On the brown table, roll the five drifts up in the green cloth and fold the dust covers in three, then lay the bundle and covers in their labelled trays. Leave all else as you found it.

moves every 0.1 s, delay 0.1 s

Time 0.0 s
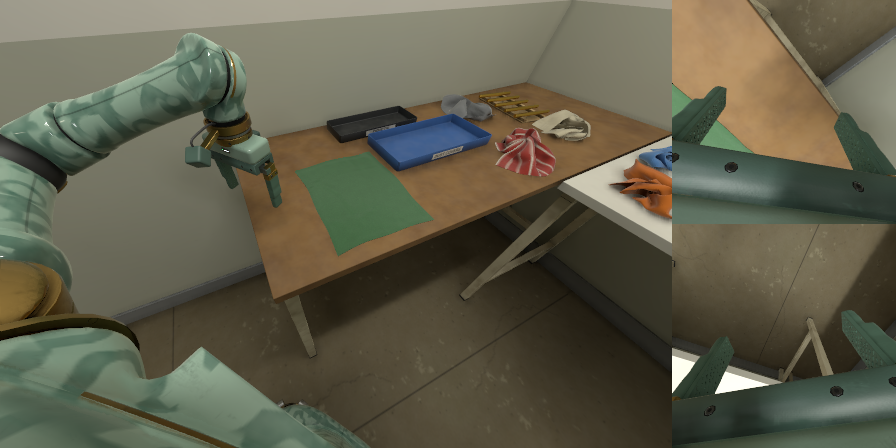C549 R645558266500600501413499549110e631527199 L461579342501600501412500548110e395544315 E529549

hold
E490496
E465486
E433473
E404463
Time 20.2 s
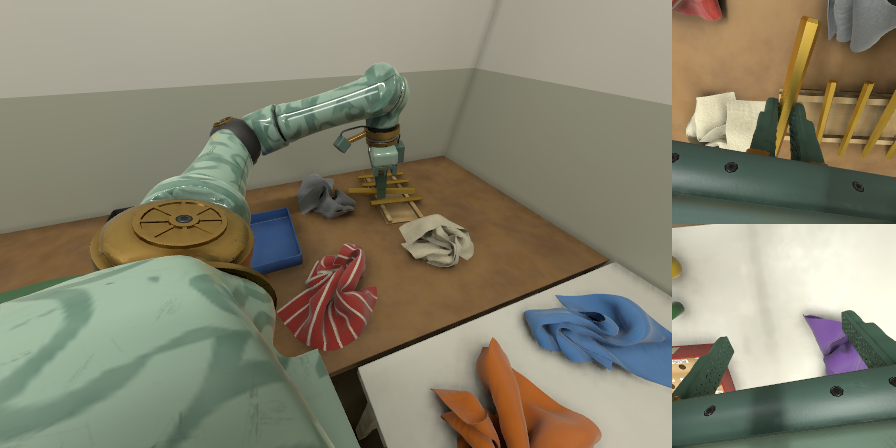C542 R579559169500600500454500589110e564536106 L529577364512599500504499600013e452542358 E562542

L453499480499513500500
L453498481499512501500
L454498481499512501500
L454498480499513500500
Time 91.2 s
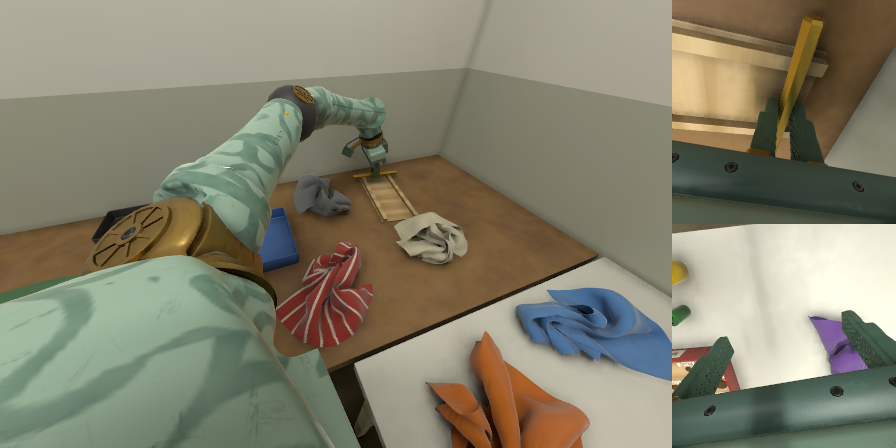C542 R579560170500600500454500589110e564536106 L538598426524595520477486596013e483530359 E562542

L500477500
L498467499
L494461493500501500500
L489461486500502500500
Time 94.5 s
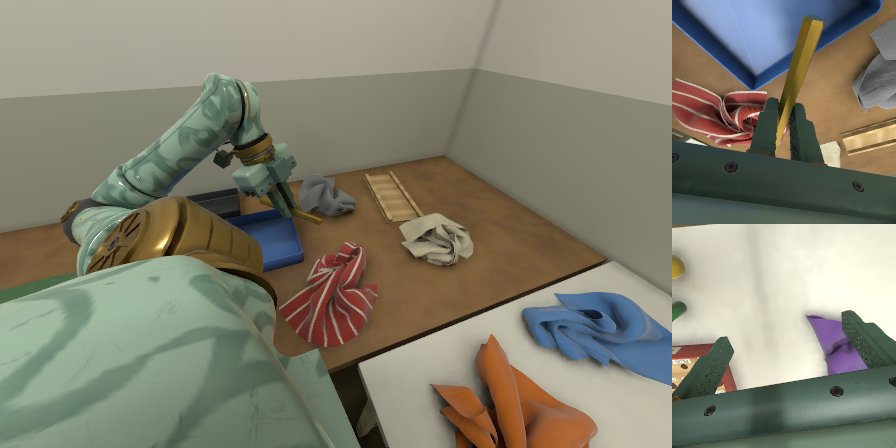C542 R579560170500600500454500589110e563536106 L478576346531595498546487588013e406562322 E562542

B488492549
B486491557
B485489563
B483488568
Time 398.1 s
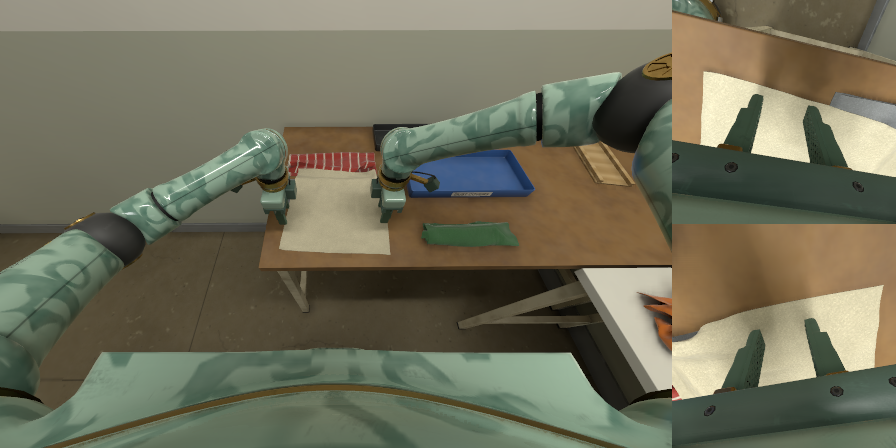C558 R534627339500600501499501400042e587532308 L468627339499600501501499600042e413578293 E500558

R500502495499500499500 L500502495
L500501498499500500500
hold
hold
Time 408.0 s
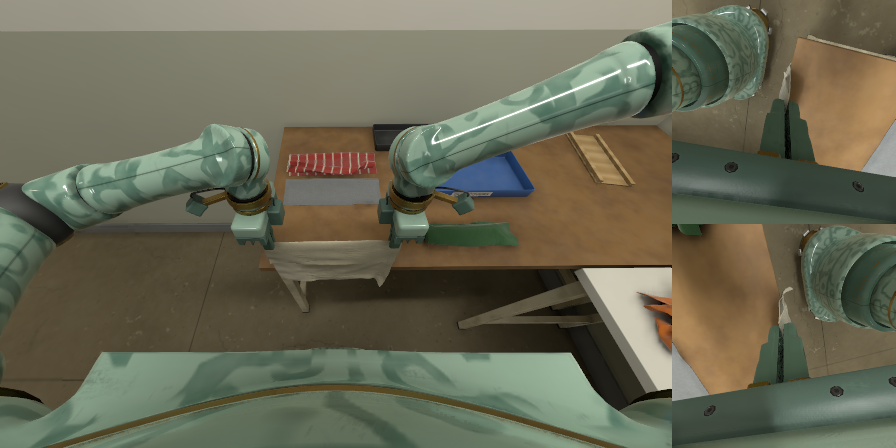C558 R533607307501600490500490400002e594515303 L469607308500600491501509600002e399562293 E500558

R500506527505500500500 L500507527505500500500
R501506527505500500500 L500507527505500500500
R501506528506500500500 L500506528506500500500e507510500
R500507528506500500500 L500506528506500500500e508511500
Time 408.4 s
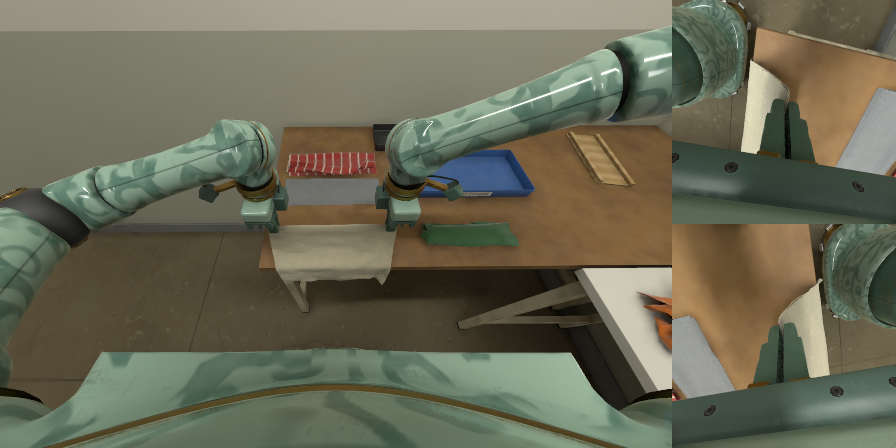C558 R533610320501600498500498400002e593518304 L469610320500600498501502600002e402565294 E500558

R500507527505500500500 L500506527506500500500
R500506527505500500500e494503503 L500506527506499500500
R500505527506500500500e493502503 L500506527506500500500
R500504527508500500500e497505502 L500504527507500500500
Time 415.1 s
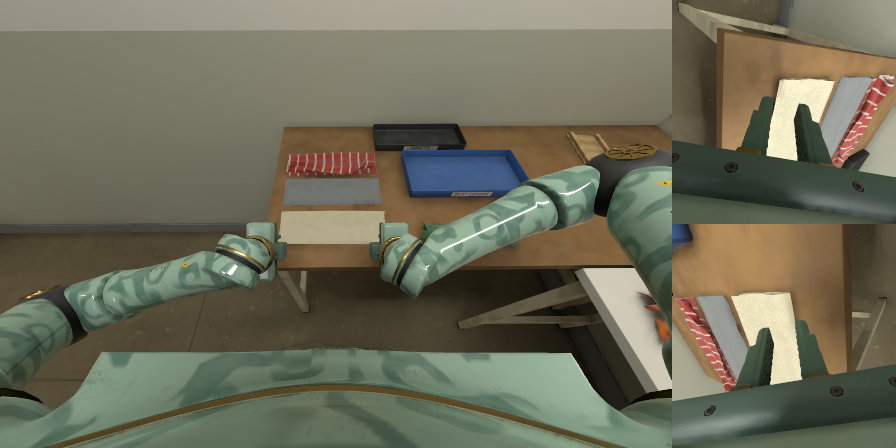C558 R531621315501583556500556417024e597553302 L467621316501583555500445583023e397589268 E500558

R492483503485500500503 L495482503486500500500
R487486514487500500500 L490486514488500501500
R483489526489500500503 L486490525489500500505
R481492532491501500500 L484492531490500500500e499487513
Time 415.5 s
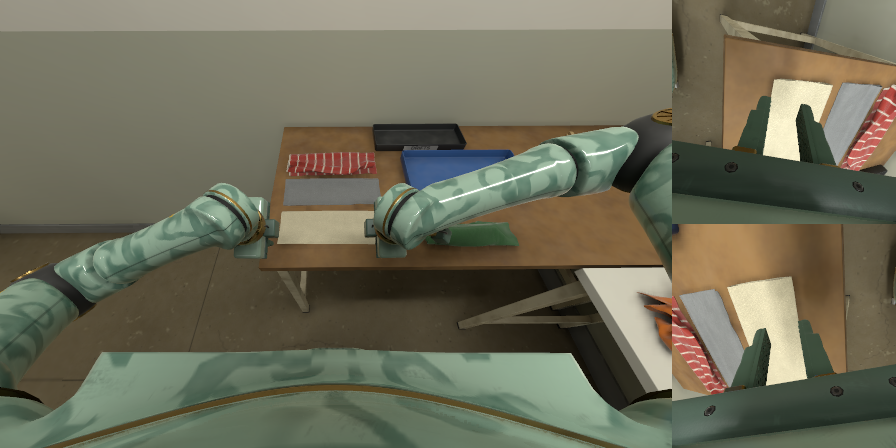C558 R527613318500593536500536407030e596543304 L464614318500593537501463593027e397584276 E500558

R481493533491501501500 L483493533491500500500
R481494534491500501500 L483494534491500500500
R481494534492500500505 L483494534492499500505
R480494534492500500500 L483494534492499500500
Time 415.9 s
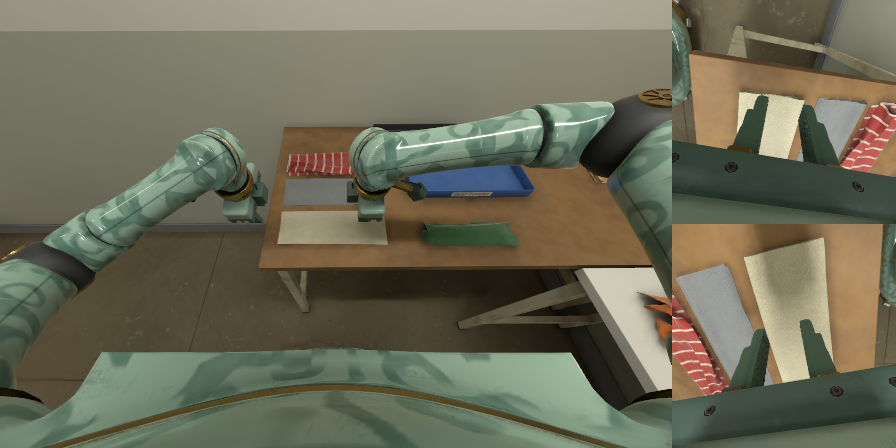C558 R518610333500598522500522402033e587541308 L456611333500598522501478598032e398578282 E500558

R481493533492500500500 L483494533492500500500
R484494529493500500500 L486494530493500500500
R486495524495500500500 L488495524495500500500e513493514
R491497517497500500500 L491496516497500500500e510497509
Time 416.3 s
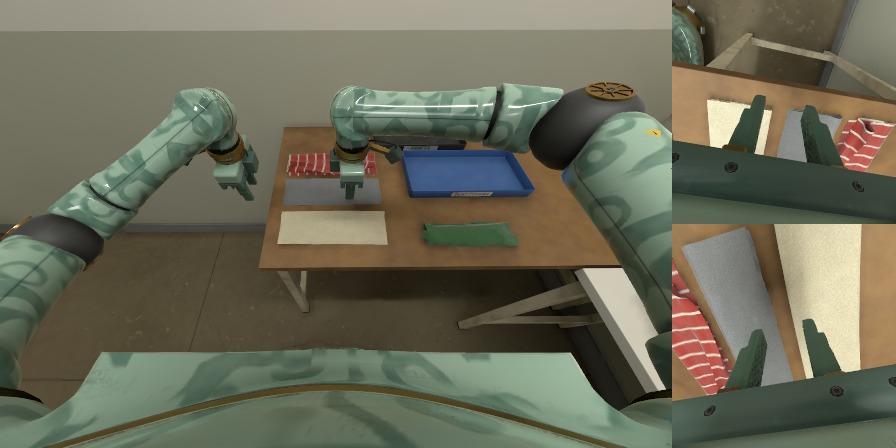C558 R510608347500600509500509400038e574541311 L449609348501600509501491600037e402572290 E500558

R495498510498500500503 L495497510498500500503
R498499504 L498499504
hold
hold
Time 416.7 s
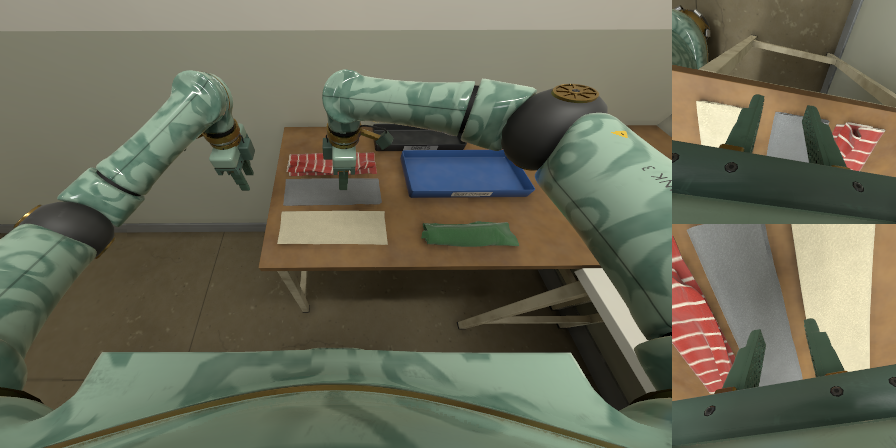C558 R507607352500600505500505400041e567542311 L447608353501600505501495600040e405571293 E500558

hold
hold
L500499500
hold
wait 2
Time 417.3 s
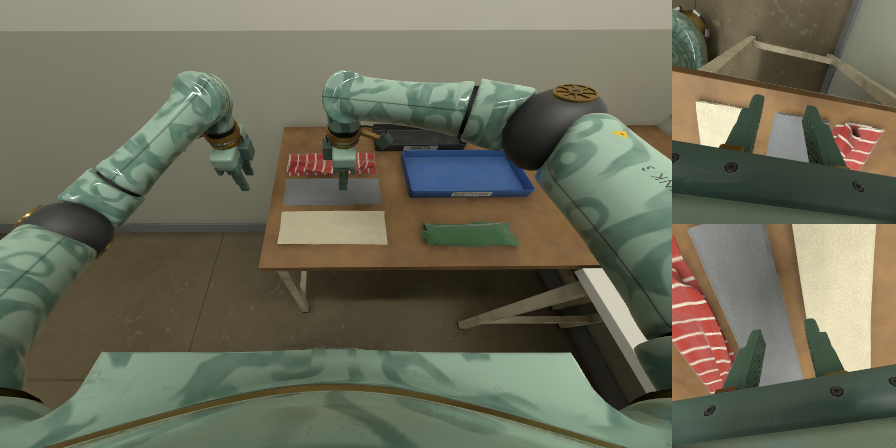C558 R507607353500600505500505400041e567542311 L447608353501600505501495600040e405571293 E500558

hold
B503498500
B506496500
B509494500
B512493500
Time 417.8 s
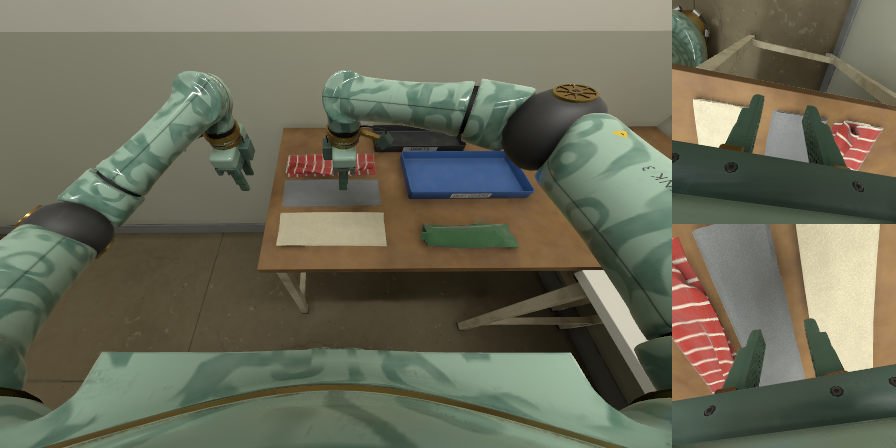C558 R507607353500600505500505400041e567542311 L447608353501600505501495600040e405571292 E500558

B514491500
B516489500
B518488500
B520487500
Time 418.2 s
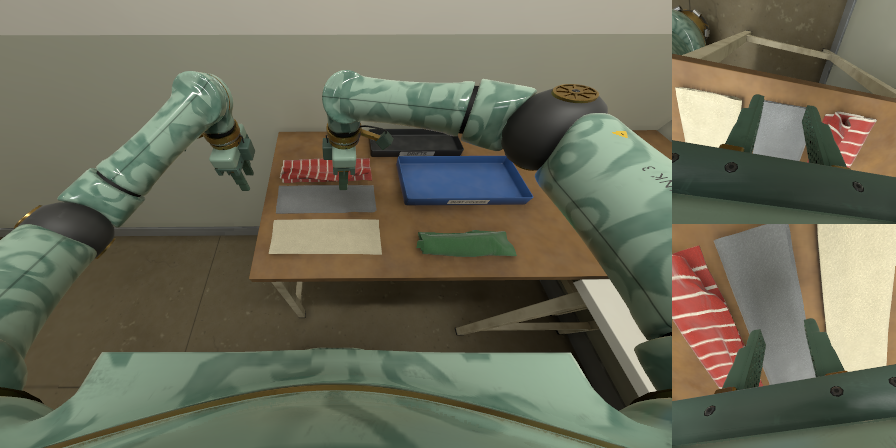C558 R507607353500600505500505400041e567542311 L447608353501600505501495600040e405571292 E500558

B522486500
B522486500
B522486499
B523486499
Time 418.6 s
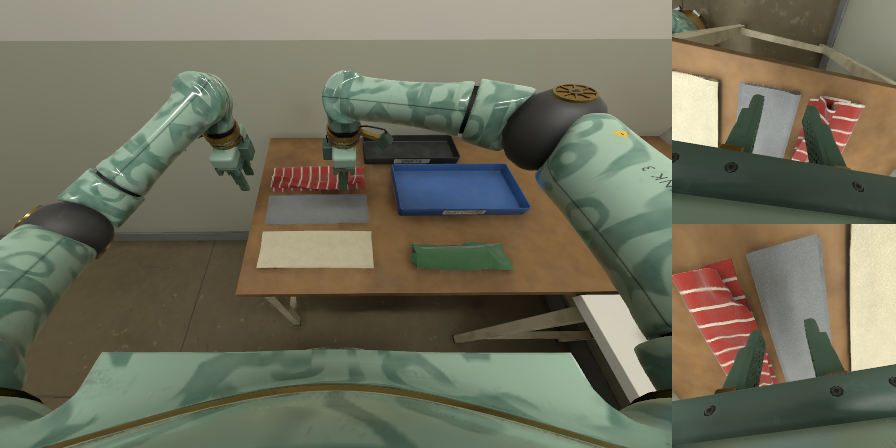C558 R507607352500600505500505400041e566542310 L447608353501600505501495600040e404571291 E500558

B522486500
B521486500
B520487500
B519488500
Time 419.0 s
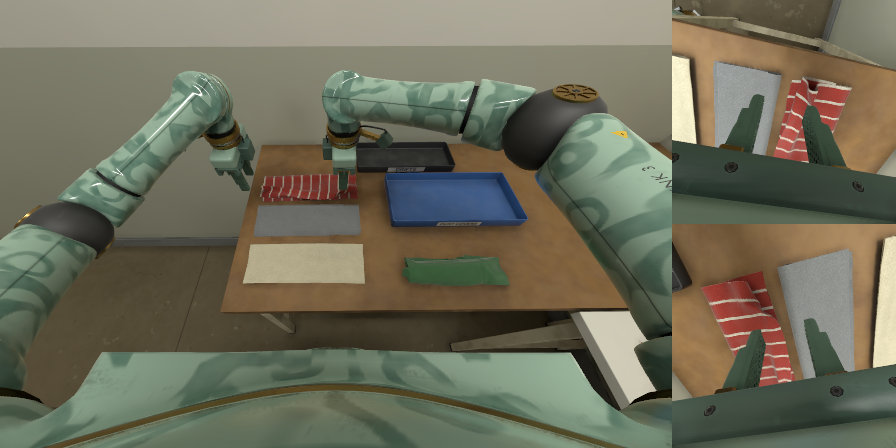C558 R507607352500600505500505400041e566542310 L447608353501600505501495600040e404571291 E500558

B516490500
B514491500
B512493500
B509494500
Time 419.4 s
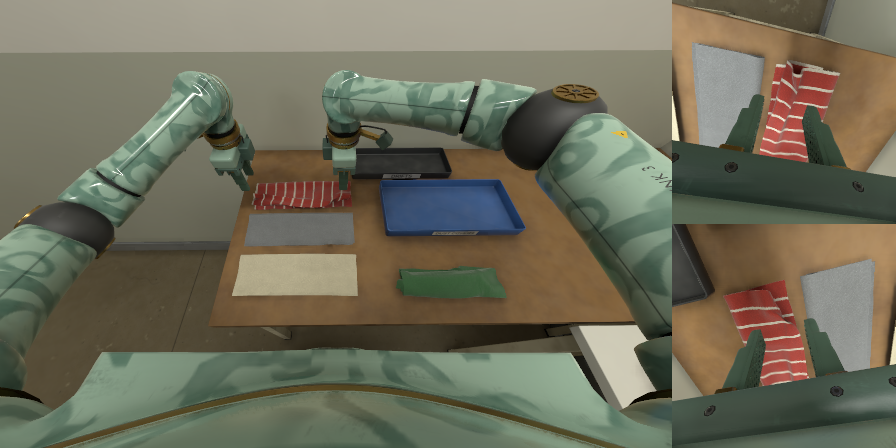C558 R507607353500600505500505400041e567542311 L447608353501600505501495600040e405571292 E500558

B505496500
B502498500
hold
hold
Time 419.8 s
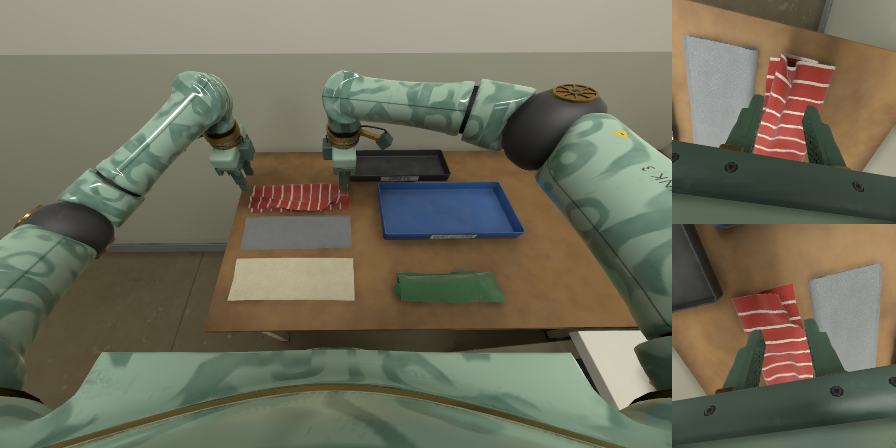C558 R507607353500600505500505400041e567542311 L447608353501600505501495600040e405571293 E500558

hold
R500501500502500500500 L500501500
R500503499504500500497 L500502500500500500497
R500506499507500500500 L500505501
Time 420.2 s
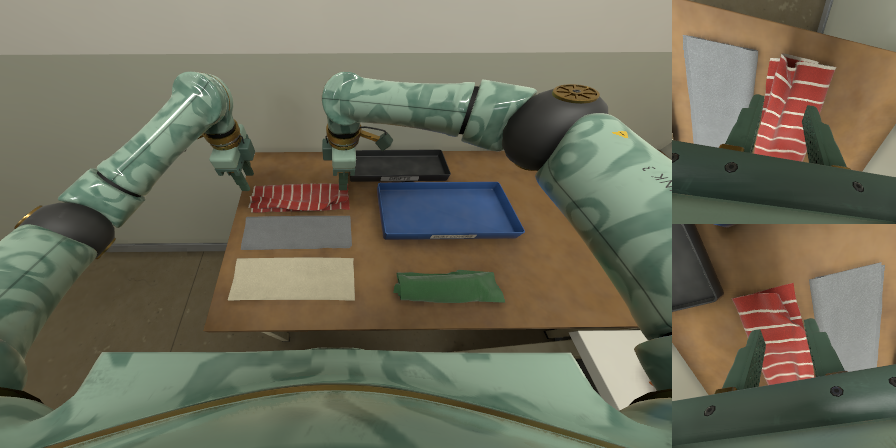C558 R507607353500600507500507400039e567542311 L447608353501600505501495600040e405571293 E500558

R500508499510500500500 L499508501499500500497
R500511499513500500500 L498510502
R500513499515500500495 L498511503499500500500
R500514498516499500500 L499512502
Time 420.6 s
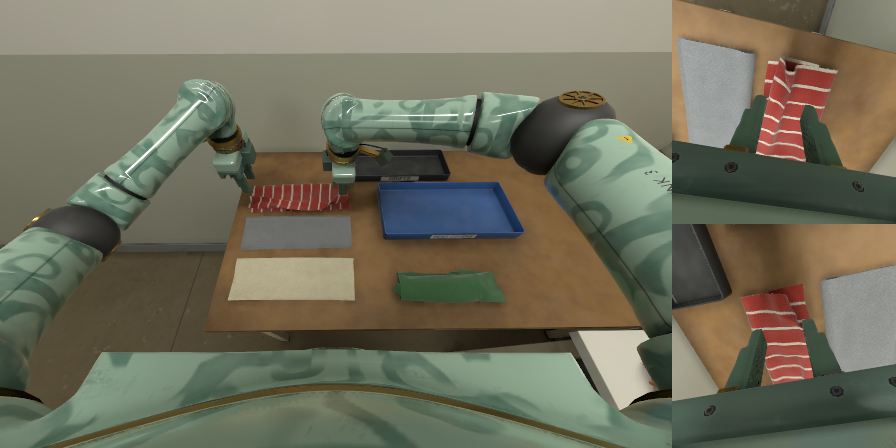C558 R507612352500597524499524403032e571543311 L446612354501600504501496600036e406573292 E500558

R499513499517499500500 L499513502499500501496
R499512499517500500500 L498513503
R499512498516500500496 L498512503499500500500
R500512498516500500500 L498512502
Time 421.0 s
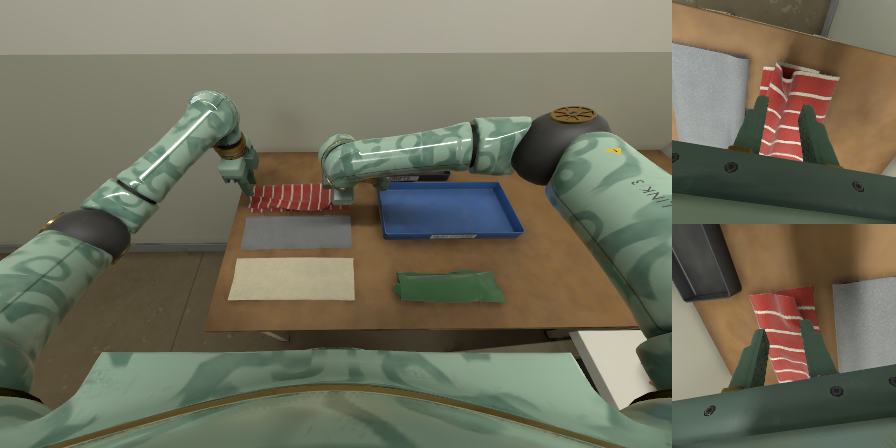C558 R506618352500588547500547412028e573547310 L445618356500600502501498600032e409575292 E500558

R499511498516500500500 L499512502499500500496
R499510498514499500500 L499511502
R499508498512499500500 L499509502499499500500
R500505499509500500500 L499505501
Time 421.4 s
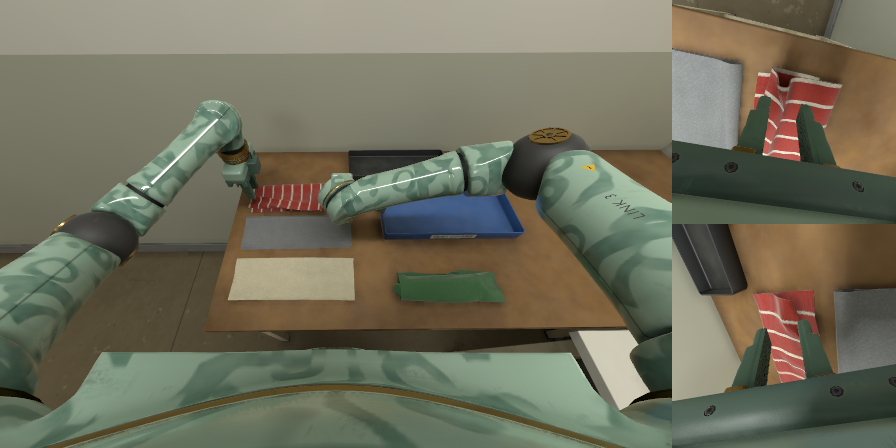C558 R506623351500575566500566425029e573554309 L445623357500600500501500600028e411577292 E500558

R500503499505500500497 L500502501
L500501500
hold
hold
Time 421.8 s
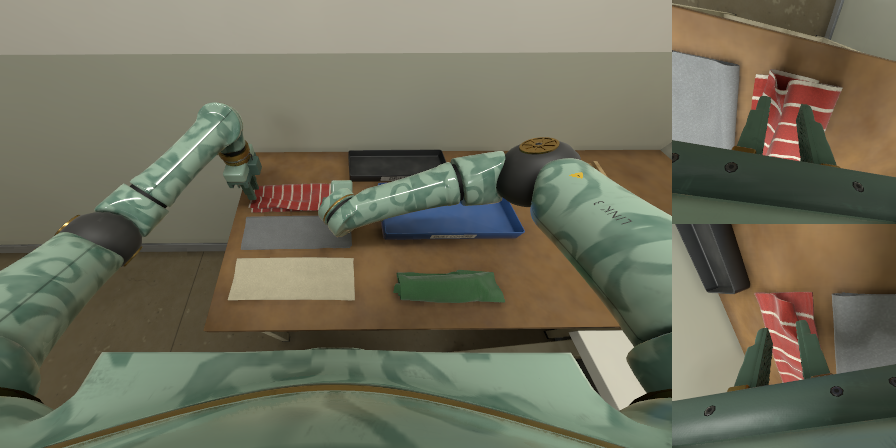C558 R506624351500571571500571429026e572557308 L445625357500600500500500600028e412577292 E500558

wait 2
R500500500498500500500
R500500502495500500500 L500500500
R500501504491500499500
R500502505486501499500 L501501499
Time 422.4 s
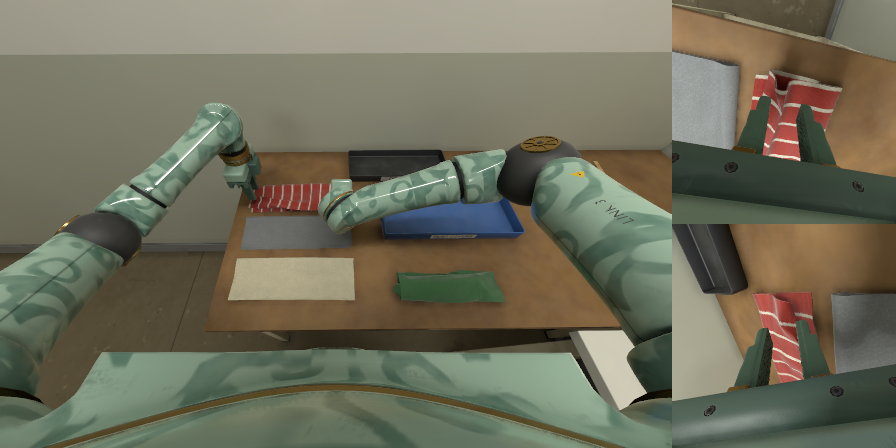C558 R506624352500573568500568427026e572556308 L445625357500600500500500600028e412577292 E500558

R500501505484501500500e496488503
R500501504483500500500 L500501500
R499500505483500500500
R499501505483500500500 L500501499
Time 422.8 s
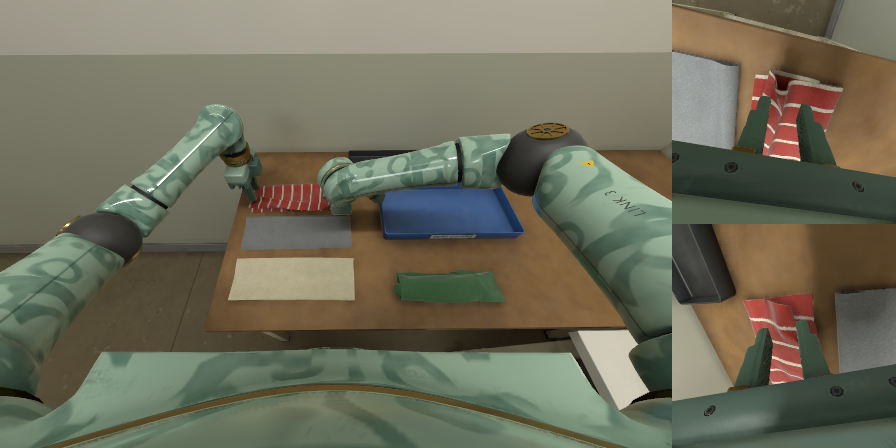C558 R506625354501587549500549413026e571552310 L445626357500600500500500600028e412578292 E500558

R499500505483501501500
R499500504483501500500 L500501499
R500500504483500500500
R499500504483500500503 L500501500
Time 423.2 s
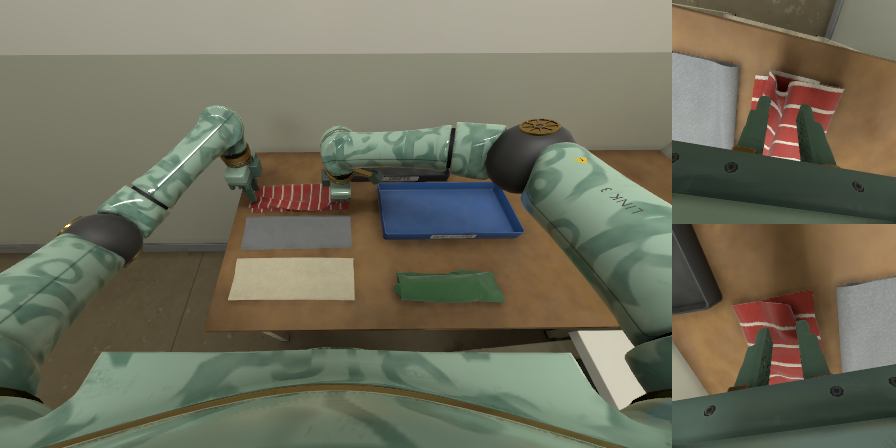C558 R505626357501597525499525403026e566552310 L445626357500600500500500600028e412578292 E500558

R499501504485500500500 L501502500
R499503503488500500500 L501504499
R500507501493500500500 L500507499
R501510501 L500510499
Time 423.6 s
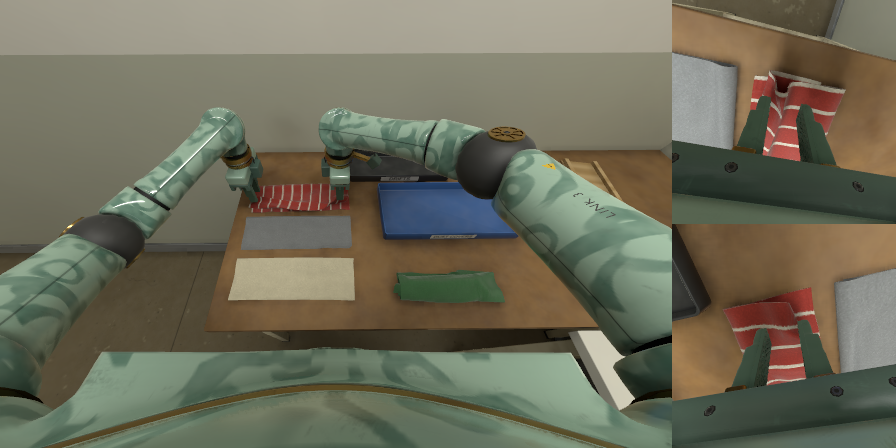C558 R505627358500600502500502400029e555554309 L445627357500600500500500600028e413578292 E500558

R501511501 L500510499
R500510500 L500509500
R500507500 L500507500
R501505500 L500504499
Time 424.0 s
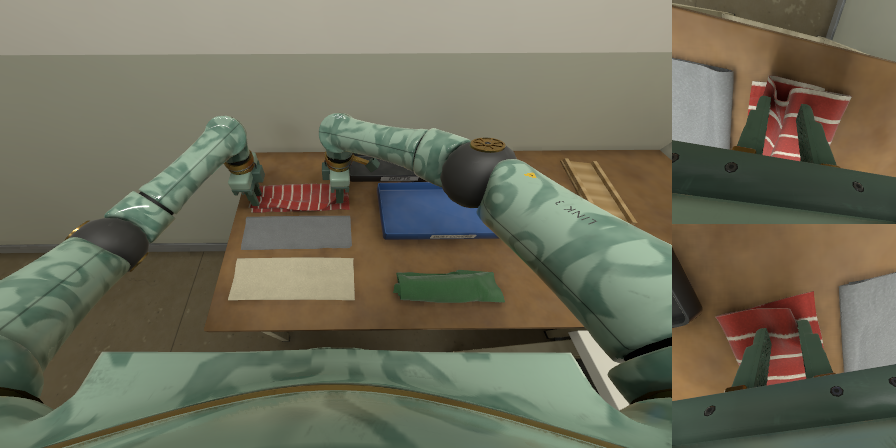C558 R505632359500600500500500400029e552557308 L445632357500600500500500600028e414580291 E500558

hold
R500500499500500500497
R499499499500500500490 L500499500500500500472
R500499500500500500490
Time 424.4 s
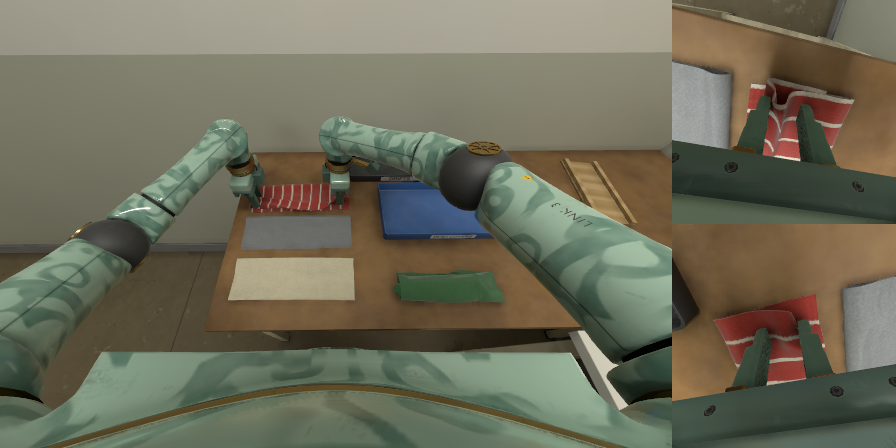C558 R505633359501600500500500400025e552558308 L445633357500600500500500600028e414580291 E500558

R500499500500500500491
R500499499500500500492
R500500499500500500495
hold
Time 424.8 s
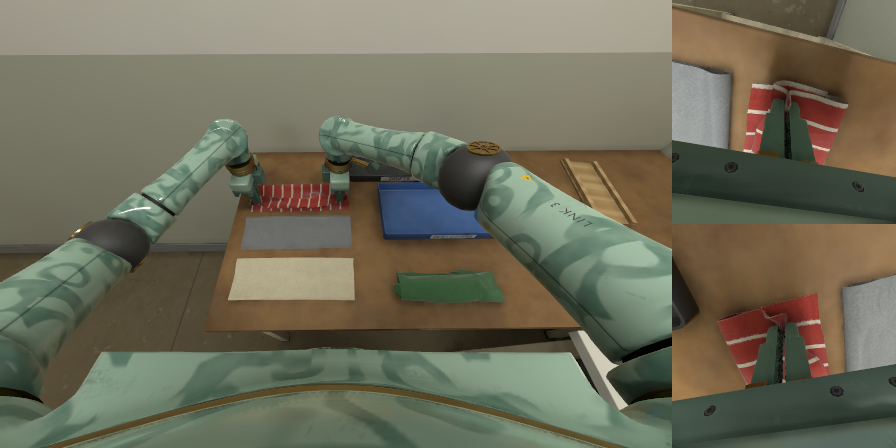C558 R505633359501600500500500400005e551558308 L445633357500600500500500600003e414580291 E500558

hold
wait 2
R500500500500500500490
hold
hold
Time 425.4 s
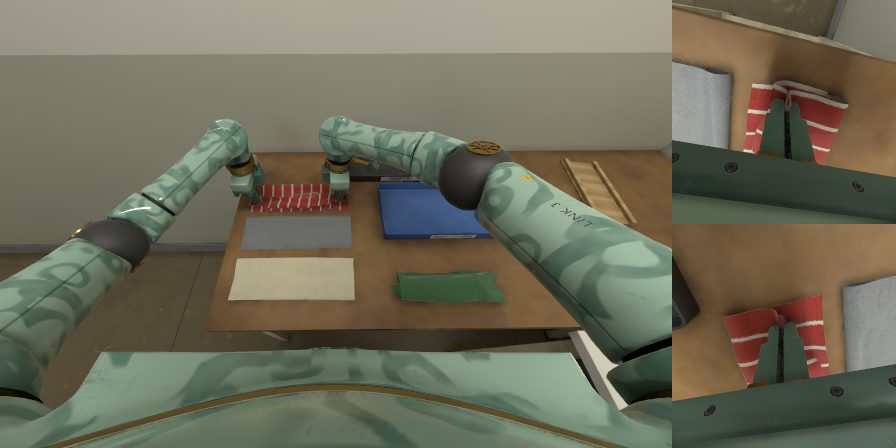C558 R505633359501600500500500400003e551558308 L445633357500600500500500600003e414580291 E500558

hold
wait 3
R500499500501500500500 L500498500501500500500
R500497501502500500500 L500496502502500500500
R500493503503500501500 L500492504504500500500
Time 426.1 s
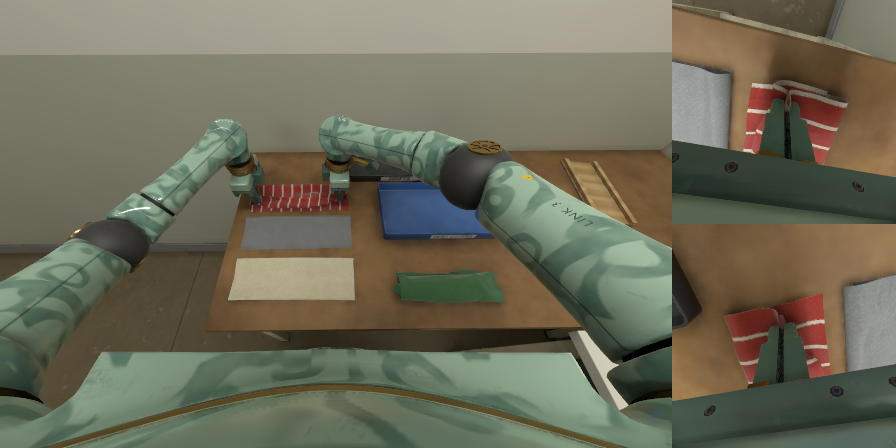C558 R505632359501600501500501400003e552558308 L445633357500600501500499600003e414580291 E500558

R501488505505500501500 L500488506506500500500
R501485507507500500500 L500485507507500500500
R500483509508500500500e510486505 L500483509507500500500
R500483510508500500500 L500482510507500500500
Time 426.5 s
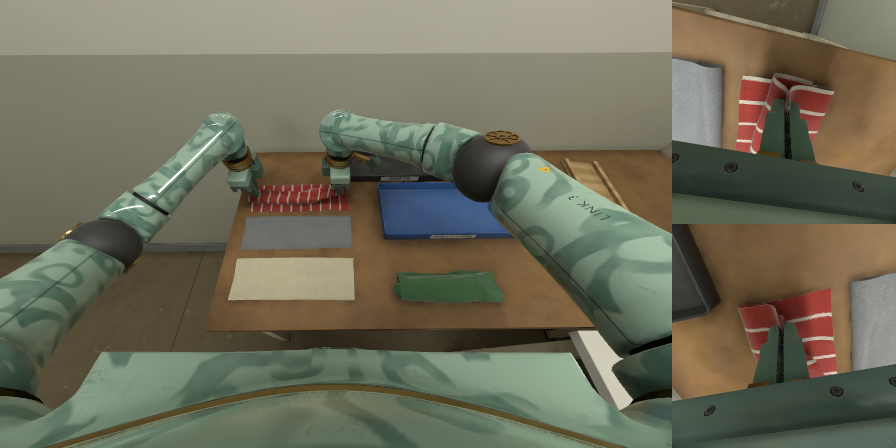C558 R505627362500600509500509400003e556555309 L445627360500600510500490600003e411580291 E500558

R501483510507500500500 L500483511508500500500
R501483511507500501500 L500484512508500500500
R500483511507500501500 L500484513507500500500
R500484512507500500500 L500484513507500500500
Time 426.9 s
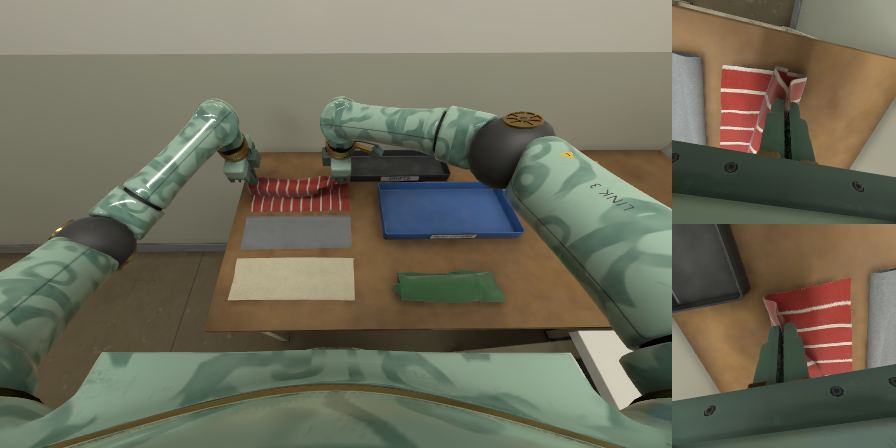C558 R505619367499598520500520402003e559549310 L445620366500598521500479598003e410578291 E500558

R500485512507500500500 L500484513507500500500
R500484512508500500500 L499484513507500500500
R501484512507500500500 L500484512507500500500
R500486510506500500500 L501486511507500500500
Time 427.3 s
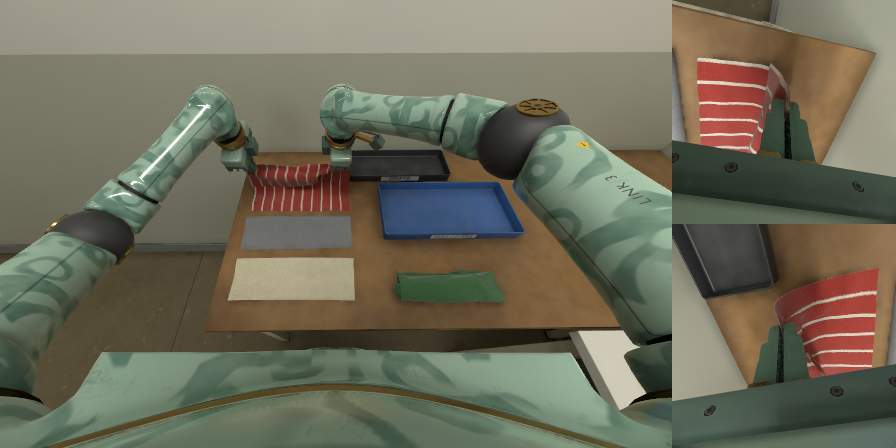C558 R505613372499595531500531405003e561546311 L445613372500595531500469595003e410576292 E500558

R500488509506500500500 L500488509506500500500
R500492506504500500500 L500492507504500500500
R500495503502500500500 L500495504
R500497501 L500497501501500500500
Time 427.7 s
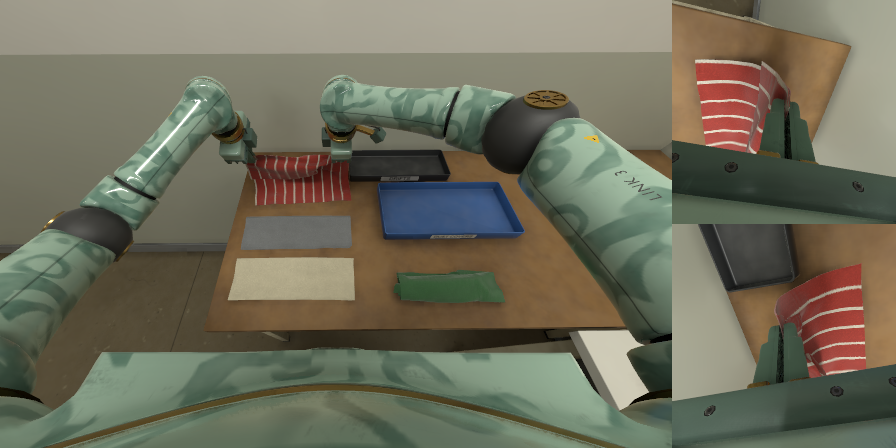C558 R505608376500593537499537407003e561544311 L445608375500593537500463593003e410575293 E500558

hold
L500500499
hold
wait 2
R500501500 L500500500
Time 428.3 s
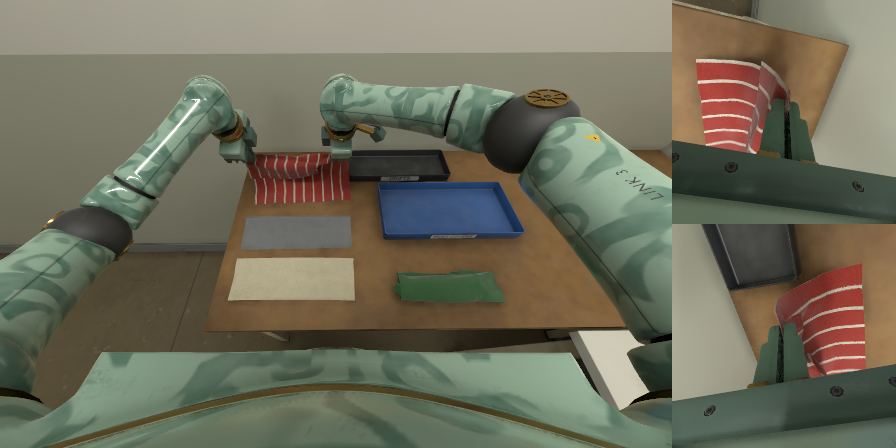C558 R505608376500593537500537407003e561543311 L445608375500593538500462593003e410575293 E500558

R500502502501500500500 L500502502501500500500
R500505505502500500500 L500505504
R500507508502500499500 L500508504502500501500
R500509509503500499500 L500510506503500501500
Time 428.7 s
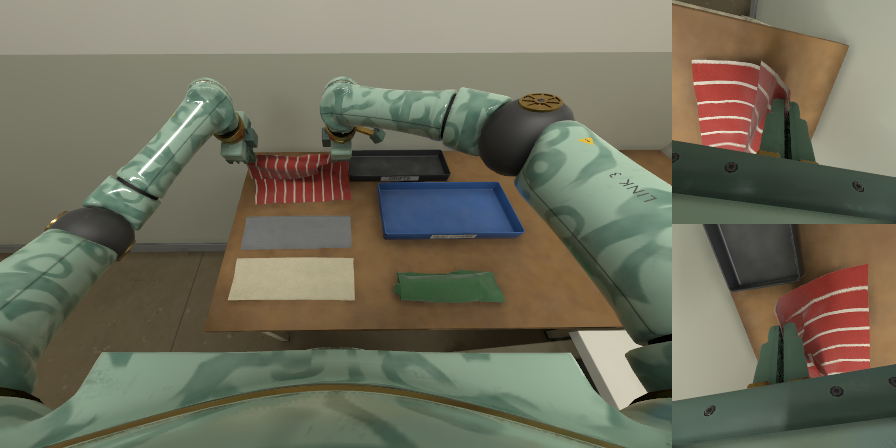C558 R505610378500592539500539408003e561544311 L445610377500592539500461592003e410575293 E500558

R500510509504500500500 L500512505503500500500
R500509503504500500500 L501510500504500500500
R500508496505500500500 L501508494505500500500
R500506491505500500500 L500506489505500500500
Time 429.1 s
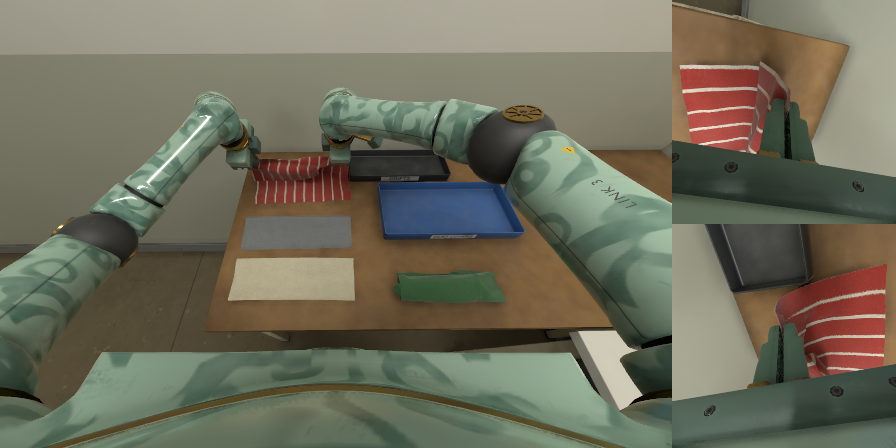C558 R505614380501590544500544410003e558547311 L445615378500590543500457590003e411577292 E500558

R500504488504500500500 L500505487504500500500e492511486
R501504487503500500500 L500504487503501500500
R500505487504500500500e509497500 L500504487504500500500
R500506488505500500500 L500505488505500500500
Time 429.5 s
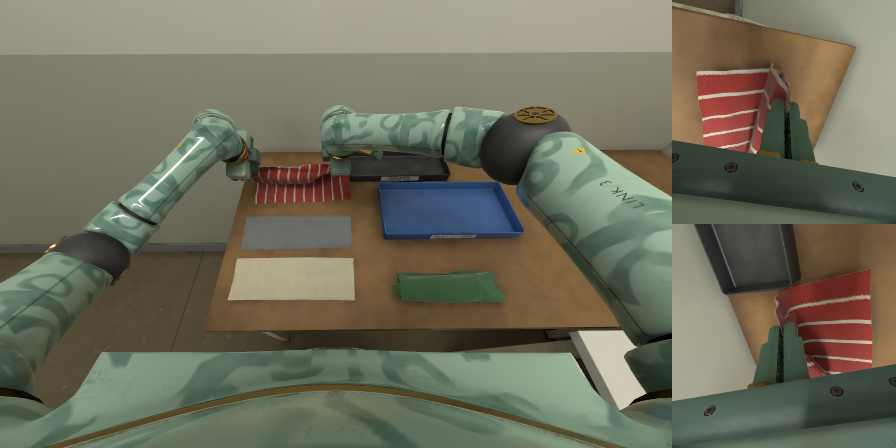C558 R505617375500587549500549413003e563548311 L445617373500587549501451587003e407582286 E500558

R500506489505500500500 L500507488505500500500
R500507489504499500500 L501508489504500500500
R500507489505500500500 L500507489505500500500
R500507489505500500500 L500507489505500500500
